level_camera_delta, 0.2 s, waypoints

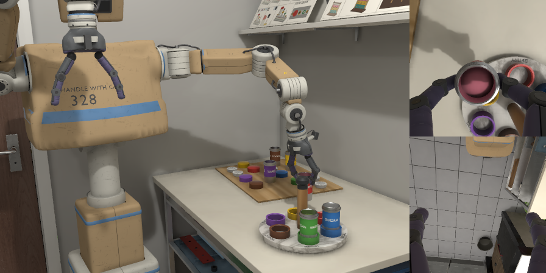R -264 99 961, 0 100 0, 88 0 48, 126, tips 0 -74 146, 0 74 147. L 306 437 1331, 20 97 15, 58 0 -82, 42, tips 0 29 146, 0 -30 146. Base. Camera 568, -1 21 98, 100 4 0

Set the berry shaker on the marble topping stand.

R500500500500500500500 L521501453500491499485t500487496i500520494 B500500500
